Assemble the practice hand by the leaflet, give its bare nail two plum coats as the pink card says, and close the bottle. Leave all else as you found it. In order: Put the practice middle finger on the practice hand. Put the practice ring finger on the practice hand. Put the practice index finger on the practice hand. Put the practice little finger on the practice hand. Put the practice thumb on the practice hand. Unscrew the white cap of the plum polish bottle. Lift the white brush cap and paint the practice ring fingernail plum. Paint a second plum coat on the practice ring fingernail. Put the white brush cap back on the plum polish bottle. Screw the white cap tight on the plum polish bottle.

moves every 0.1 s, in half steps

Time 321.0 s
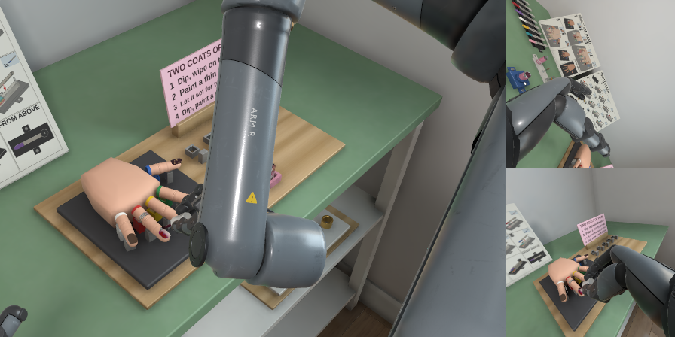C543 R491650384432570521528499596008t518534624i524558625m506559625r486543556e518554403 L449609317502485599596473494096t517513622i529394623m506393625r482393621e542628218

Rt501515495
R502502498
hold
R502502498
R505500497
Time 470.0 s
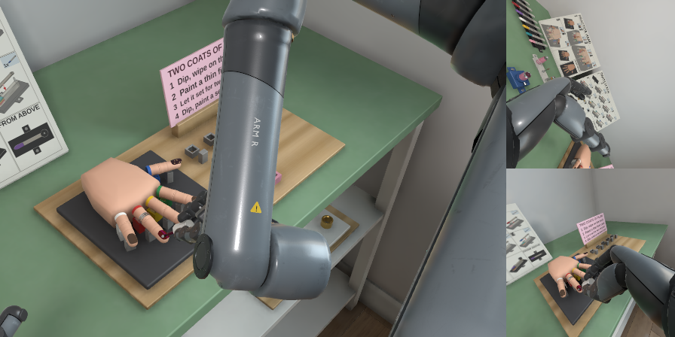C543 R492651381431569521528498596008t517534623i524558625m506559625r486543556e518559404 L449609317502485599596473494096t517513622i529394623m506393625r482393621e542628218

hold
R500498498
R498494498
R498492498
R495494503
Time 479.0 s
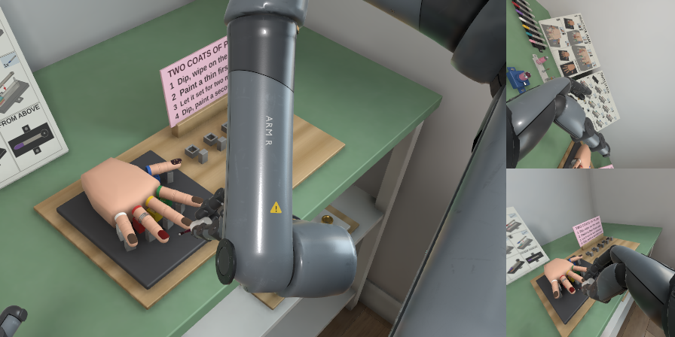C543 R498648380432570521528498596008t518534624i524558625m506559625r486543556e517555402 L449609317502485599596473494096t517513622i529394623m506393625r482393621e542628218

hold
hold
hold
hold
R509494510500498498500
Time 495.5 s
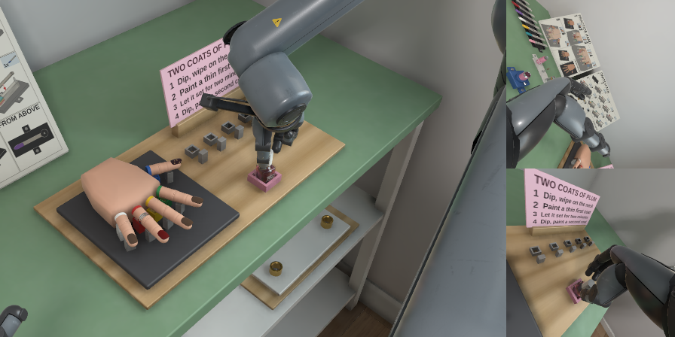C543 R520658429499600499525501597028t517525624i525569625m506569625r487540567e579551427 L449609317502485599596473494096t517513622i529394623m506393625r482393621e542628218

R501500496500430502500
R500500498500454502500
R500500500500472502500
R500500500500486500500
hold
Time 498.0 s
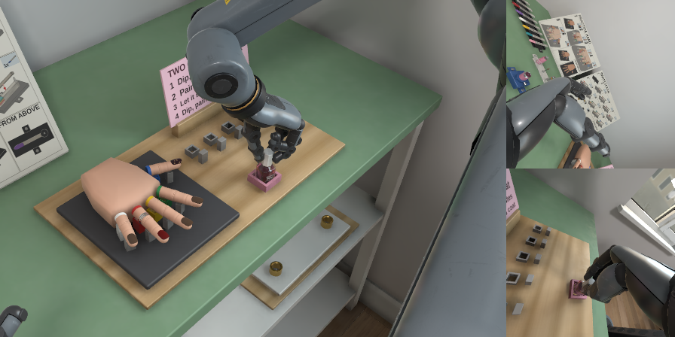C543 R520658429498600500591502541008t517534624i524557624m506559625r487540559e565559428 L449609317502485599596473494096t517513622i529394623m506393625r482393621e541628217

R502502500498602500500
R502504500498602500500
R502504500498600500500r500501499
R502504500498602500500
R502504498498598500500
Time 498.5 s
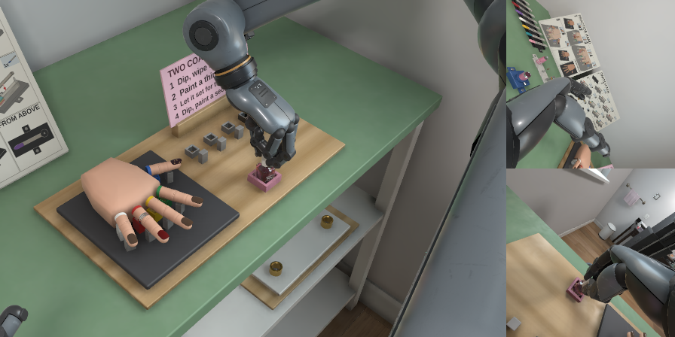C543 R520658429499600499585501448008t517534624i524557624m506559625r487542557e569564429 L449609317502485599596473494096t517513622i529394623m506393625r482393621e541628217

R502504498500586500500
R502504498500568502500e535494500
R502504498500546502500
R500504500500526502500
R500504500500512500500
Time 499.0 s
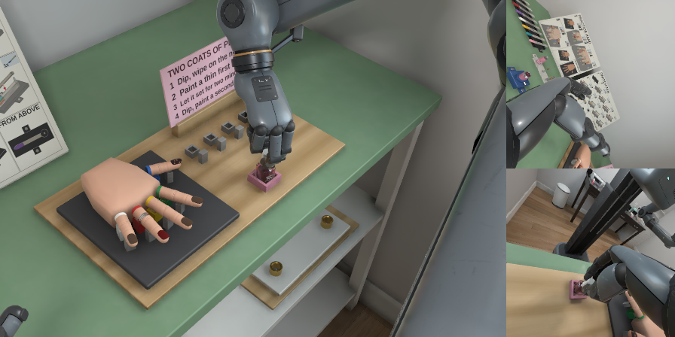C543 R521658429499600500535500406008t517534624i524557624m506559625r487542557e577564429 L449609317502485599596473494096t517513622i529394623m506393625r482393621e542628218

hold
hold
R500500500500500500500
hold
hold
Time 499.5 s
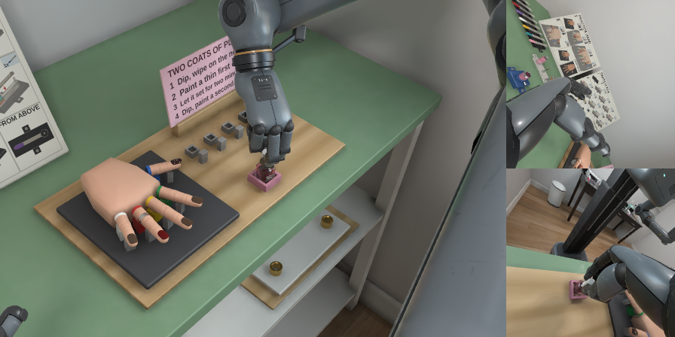C543 R521658429499600499531500405008t517534624i524557624m506559625r487542557e578564429 L449609317502485599596473494096t517513622i529394623m506393625r482393621e542628217

hold
R500502500t501514496i499494498m500493497r500501500
R500504498500498502500t501506498i500497499m500497499
Rt500499500i500501500m500501500r500499500
R500504500500496500500t500499500r500499500
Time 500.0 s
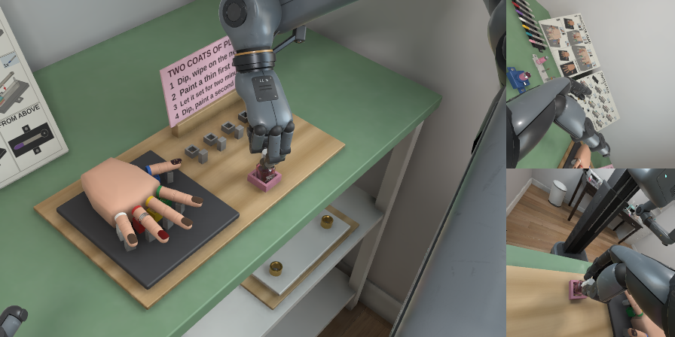C543 R521658429498600499532500405009t517533624i524557624m506559625r486543557e578564429 L449609317502485599596473494096t517513622i529394623m506393625r482393621e542628217

R500504500500486500500t500499500i500502500m500502500
R500502500500472500500t500498500i500503500m500503500
R498500500500454500500t500496500i501505500m500505500
R498500502502436500500t500492500i501509500m500508500r500499505
R498498502502418500500t500495500r500498506
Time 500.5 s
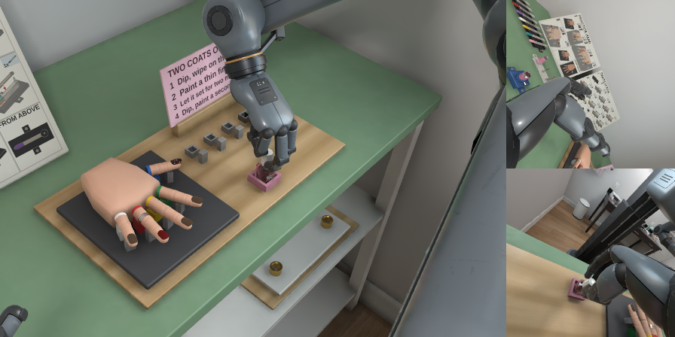C543 R521659429498600499562500422021t517527624i525564624m506565625r487541558e572565429 L449609317502485599596473494096t517513622i529394623m506393625r482393621e542628217

R498498500502406500500r500499507
R498498500502400500500m500501500r500500505
R498498500502396500500e476476496
R498498500502398500500r500500502 Le500500500
R498498500502398500500
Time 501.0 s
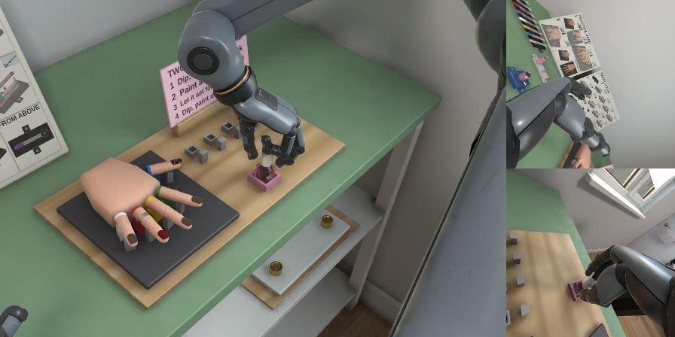C543 R520658429498600499600502505028t517525624i526569624m506569625r487540566e565560429 L449609317502485599596473494096t517513622i529394623m506393625r482393621e541628217

R500498500502398500500
R500498500502398500500
R498498498502398500500
R499500496502398500500
R500500498502400502500
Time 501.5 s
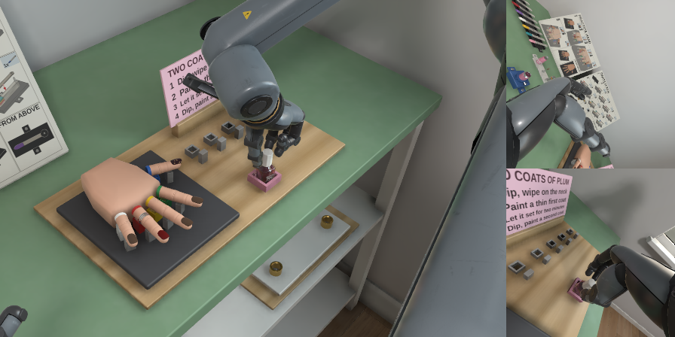C543 R519658429499600499551501586028t517525624i526569624m506569625r487540566e571554428 L449609317502485599596473494096t517513622i529394623m506393625r482393621e542628218

R500500498500402502500
R501498496500414502500
R503498496502432502500
R502500498502454500500
R500500500500472500500
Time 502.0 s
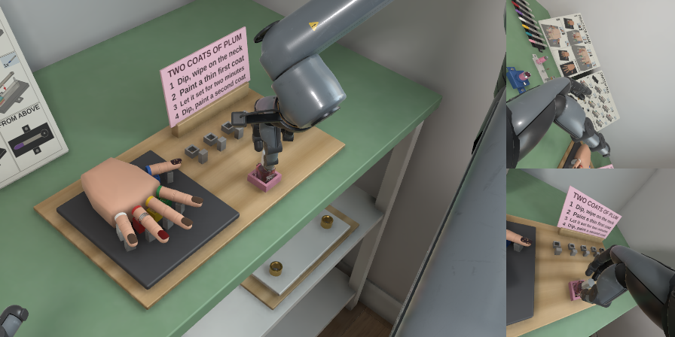C543 R520658428499600500482500598028t517525624i526569624m506569625r487540566e587550426 L449609317502485599596473494096t517513622i529394623m506393625r482393621e542628218

hold
R500500500500498502500
hold
hold
R502500498t500504500i500498500m500496500
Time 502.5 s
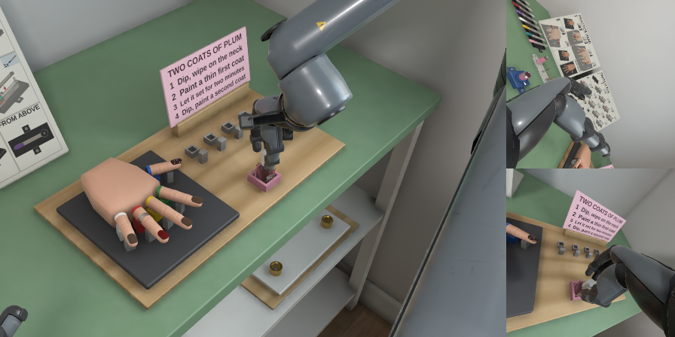C543 R519658428498600499476500597028t517525624i526569624m506569625r487540566e589550425 L449609317502485599596473494096t517513622i529394623m506393625r482393621e542628217

R504500499t500506500i500496500m500494500
Ri500496500m500494499
Rt500505499i500496500m500494499
Rt500505500i500496500m500494500
Ri500496500
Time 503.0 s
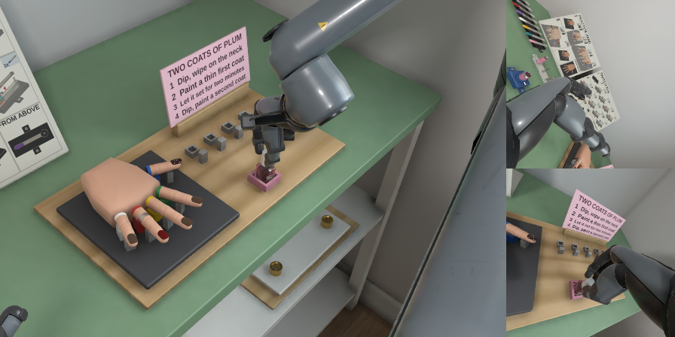C543 R520658428498600499476500597013t517532623i525563625m506560625r487540566e589550425 L449609317502485599596473494096t517513622i529394623m506393625r482393621e542628217

Rt500501500i500495500m500500501
R500500500498502498500t500498500i500495500m500501500
Rt501508498i500498499m500495498
R500502500500502500500t502522493i499492497m500489495r500500498
R500502500500512500500t504529488i499489495m500486493r500500497e481498503
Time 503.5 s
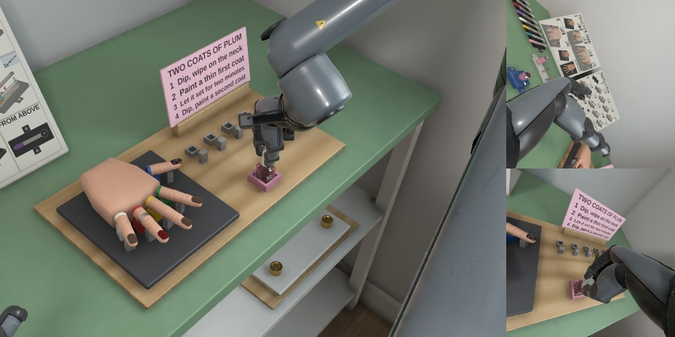C543 R520658428499600499478501597009t517534624i525560624m506559625r487540566e589550425 L449609317502485599596473494096t517513622i529394623m506393625r482393621e542628217

R500500500500528500500t503526489
R498500502500548500500i499488496r500500497
R500502502500566498500t503524490i499487495m500486493r500500497
R499502504500584498500t503526489m500485493r500500497
R499502504500598498500t504529487i499485494m500484492r500500497
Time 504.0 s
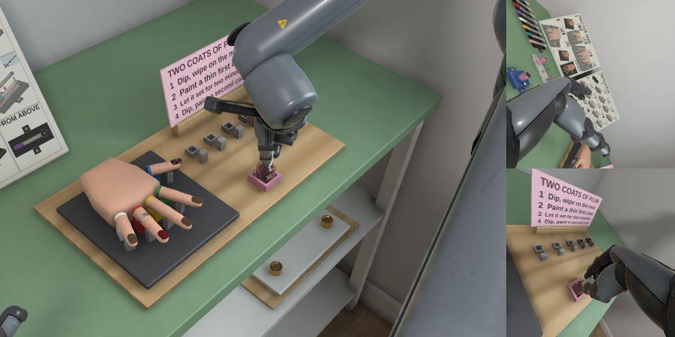C543 R520658428498600499520501598007t517536623i525560624m506559625r487540561e576553428 L449609317502485599596473494096t517513622i529394623m506393625r482393621e542628217

R499504504498604498500t504532484i499483493m500482491e439522504
R500504502498606498500t505534483i499482493m500481490r500501497
R502504502500606498500
R502504502500606500500
R502504502498606500500t505533483r500501499
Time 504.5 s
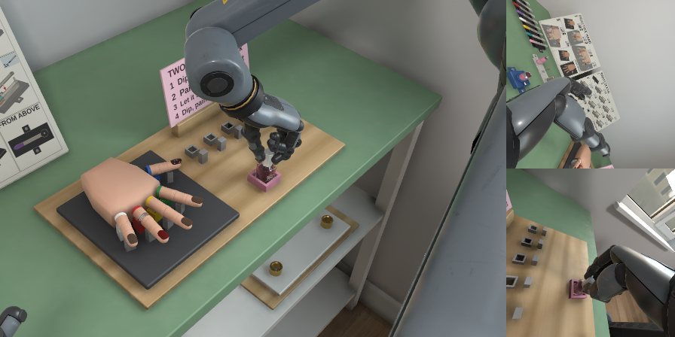C543 R520658429499600500596502526006t517536623i525560624m506558625r487541557e565560428 L449609317502485599596473494096t517513622i529394623m506393625r482393621e542628217

R502504502498606500500
R502504500498606500500e514518502
R504506501498602500500
R504506501498590500500
R504506501500578500500
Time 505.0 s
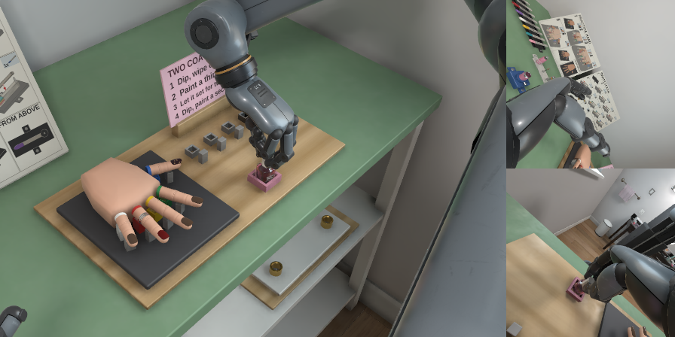C543 R520658429499600499577500436006t517537623i525560624m506558625r487542557e569565429 L449609317502485599596473494096t517513622i529394623m506393625r482393621e542628217

R504506501500566500500
R502506500498556500500
R502506500498546500500
R502506498500538500500
R500506498500534500500
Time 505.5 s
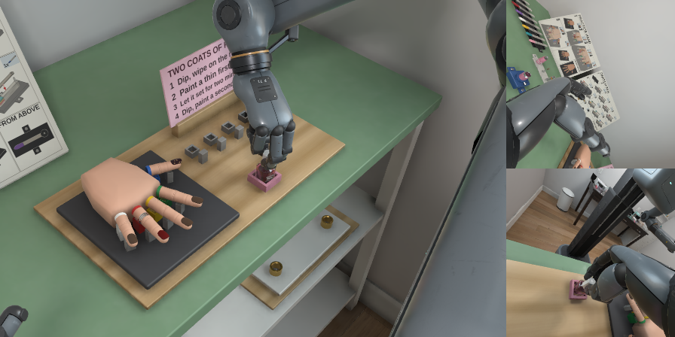C543 R521658429499600499537499407006t513536623i524557624m506559625r487542557e577565429 L449609317502485599596473494096t517513622i529394623m506393625r482393621e542628218

R500506498500528502500t510534483i499486493m500480489r500501500
R500506500500516502500
Rt512535483i499487494
hold
hold
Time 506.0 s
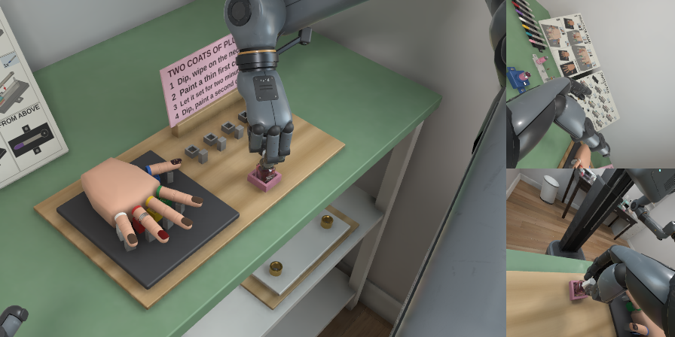C543 R521659429498600499525499403006t512535623i524557623m506559625r486543557e579565429 L449609317502485599596473494096t517513622i529394623m506393625r482393621e542628218

R500506498500514500500t513535483
R500506498500526500500
R500506498500528500500
R500506498500526500500
R500506498500518500500t514535483
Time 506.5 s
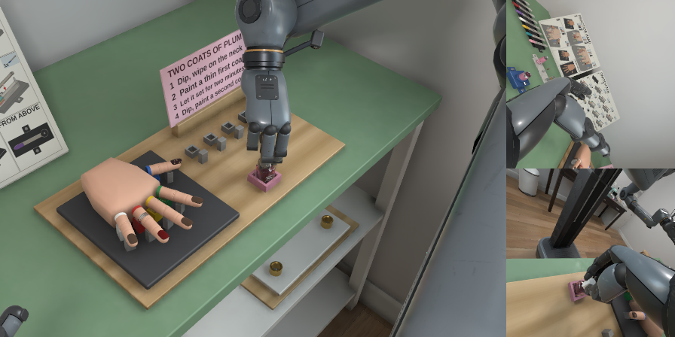C543 R521658429498600499509499400007t512535623i524557623m506559625r486543557e583564429 L449609317502485599596473494096t517513622i529394623m506393625r482393621e542628218

hold
hold
R500506500500488500500t514533484i499488495m500481490
R500506500500474500500t514529488i499491497m500483492e477498502
R500506500502468500500t513525490i499492497m500485492
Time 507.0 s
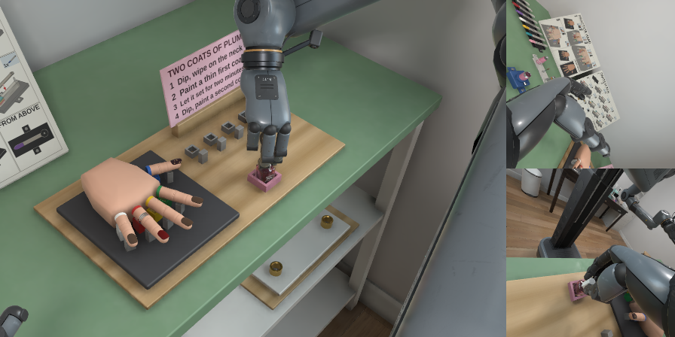C543 R521658429498600499511499401007t514535623i524557624m506559625r486543557e581564429 L449609317502485599596473494096t517513622i529394623m506393625r482393621e542628217

R500506500502468500500t512523491i499493497m500487493
R502506500500468500500t510521493m500488494
R502506500500468500500t509519494i499493498
R502506500500468500500t508518494m500490495
R502506500500468500500
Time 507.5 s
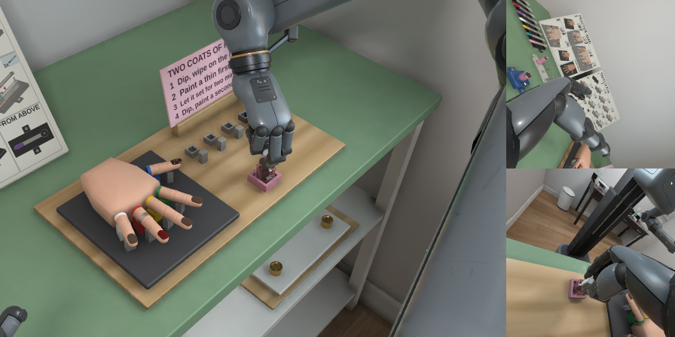C543 R520659429498600499543500410007t519535623i525560624m506557624r486543557e575565429 L449609317502485599596473494096t517513622i529394623m506393625r482393621e542628217

R502506500500466500500t505517494m500491496
R504506503502468500500m500492496
R504506503502482500500t503516495i499492497m500493497
R504506501500494500500t502515495
Rt501515495m500494497
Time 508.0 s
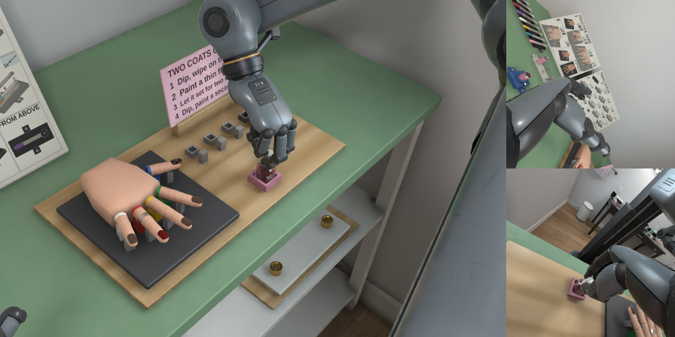C543 R520659429498600499561500421007t521535624i525560624m506556624r486543557e572565429 L449609317502485599596473494096t517513622i529394623m506393625r482393621e542628217

hold
R500500500
Rt500515495
hold
hold
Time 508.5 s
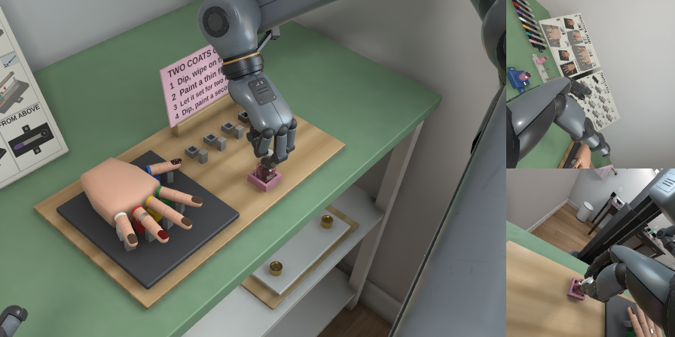C543 R520658429499600499561500421007t521535623i525560624m506556624r486543557e572565429 L449609317502485599596473494096t517513622i529394623m506393625r482393621e542628217

Rt499513496i499493498m500495498
Rt500505498i500497499m500498499
Rt500499500i500501500m500500499
Ri500501500m500501500
Rt500499500i500502500m500502500
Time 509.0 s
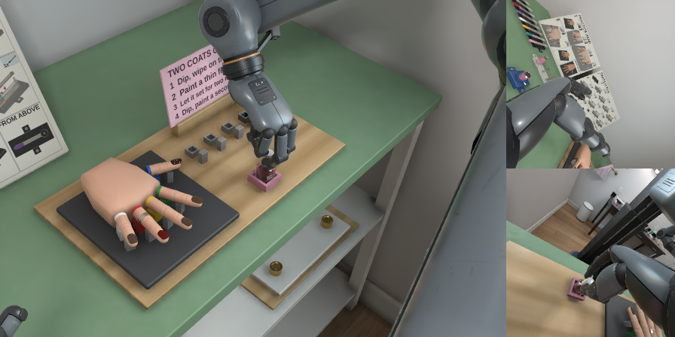C543 R520659429499600499561500421009t520533624i525561624m506557624r486543557e572565429 L449609317502485599596473494096t517513622i529394623m506393625r482393621e542628217

Rt500498500i500502500m500502500
Rt500496500i500505500m500505500
Rt498489500i501510500m500514500r500499504
Rt498486500i501514500m500517500r500497506
Rt497483500i502517500m500518500r500498507
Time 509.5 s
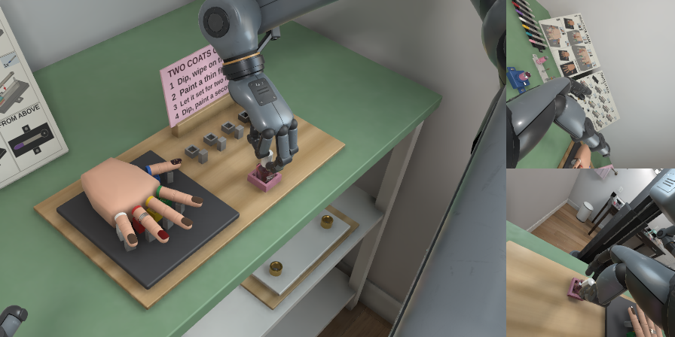C543 R521659429499600499561500421032t519523624i526572625m506571624r487541560e572565429 L449609317502485599596473494096t517513622i529394623m506393625r482393621e542628217

Rt498483500i502517500m500517500r500499505
Rt499486500i501513500m500514500r500500504
Ri501506500
Ri500502500
hold
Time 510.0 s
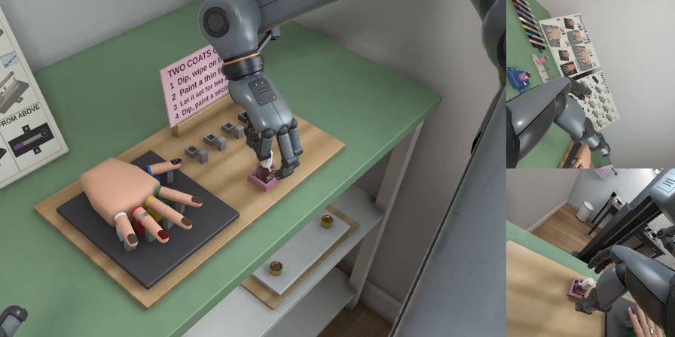C543 R520659429498600499561500421069t517504624i527589625m506590624r487540566e572565429 L449609317502485599596473494096t517513622i529394623m506393625r482393621e542628217

hold
hold
hold
hold
hold
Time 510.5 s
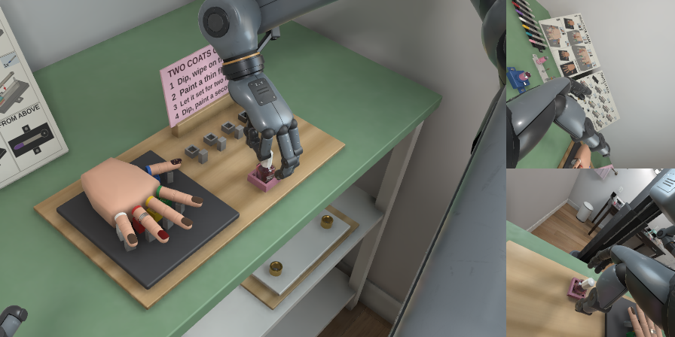C543 R520659429498600499561500421069t517504624i527590625m506590624r487540566e572565429 L449609317502485599596473494096t517513622i529394623m506393625r482393621e542628217

hold
R502490500
R504476503
R509460506501500506500
R515450509499500516500
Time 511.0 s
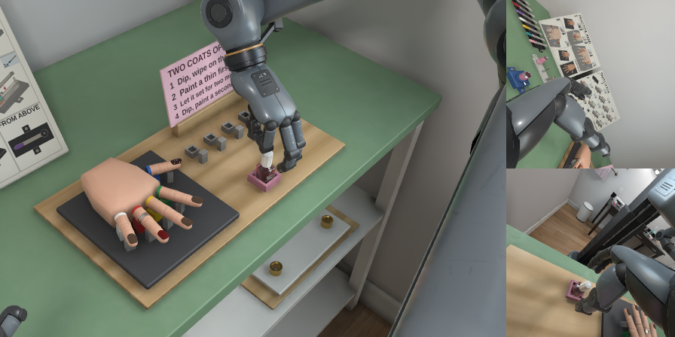C543 R521654429497600499561502421069t517504624i527590625m506590624r487540566e576562429 L449609317502485599596473494096t517513622i529394623m506393625r482393621e542628217

R520454513500500524500
R525464518501500531500
R527472519500500535500
R527474519500500536500
R527476521500500536500
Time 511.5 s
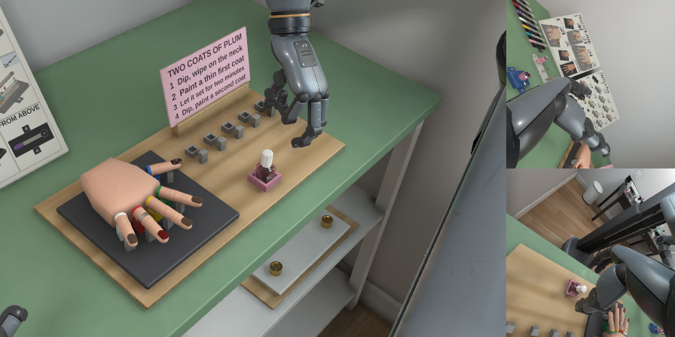C543 R526644434471596500559518421069t517504624i527590625m506590624r487540566e596553424 L449609317502485599596473494096t517513622i529394623m506393625r482393621e542628217

R527476521498502536500
R527478519498502536500
R527478519500500535500
R527478519500500535500
R527476519500500536500
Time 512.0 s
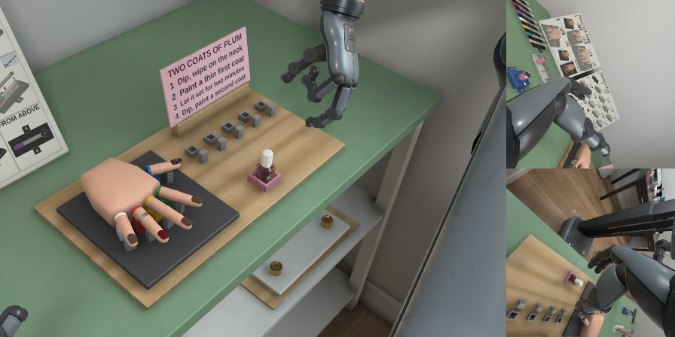C543 R533636440438579500548538421069t517504624i527590625m506590624r487540566e611546415 L449609317502485599596473494096t517513622i529394623m506393625r482393621e542628217

R523480518501500531500
R518484515500500524500
R509492508500500514500
hold
R500500500
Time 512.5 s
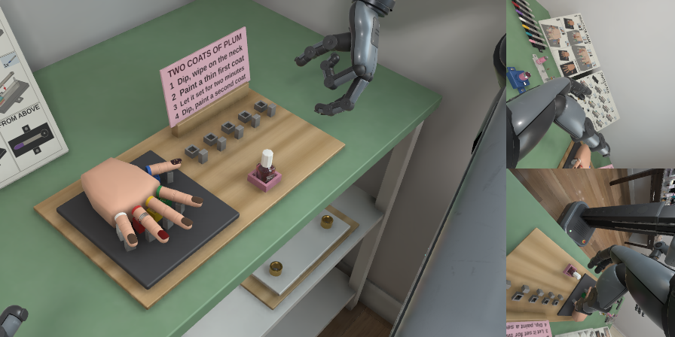C543 R537632443425566500540546421069t517504624i527590625m506590624r487540566e616543410 L449609317502485599596473494096t517513622i529394623m506393625r482393621e542628217

hold
hold
hold
hold
hold
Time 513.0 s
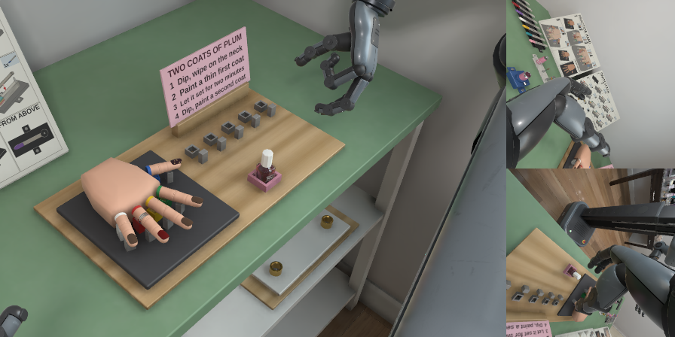C543 R537632443425566500540546421069t517504624i527590625m506590624r487540566e616543410 L449609317502485599596473494096t517513622i529394623m506393625r482393621e542628217

hold
hold
hold
hold
hold
